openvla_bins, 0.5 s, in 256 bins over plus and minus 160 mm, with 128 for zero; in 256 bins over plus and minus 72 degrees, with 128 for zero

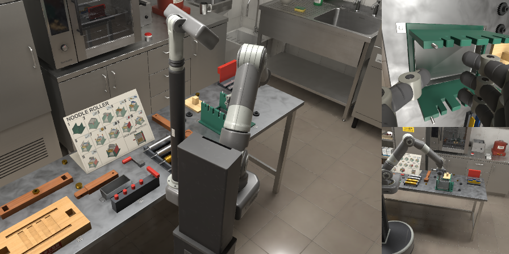R 246 -103 1970, -31 53 79, -63 -74 25, 42, tips 0 -34 176, 30 31 178, 0 32 178, -30 31 178. Base. Camera 2115, 1 -81 -59

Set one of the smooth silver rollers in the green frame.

59 122 102 118 134 120 71 128 128 128 128 128 128 128 128 128 128 128 128 128 128 128
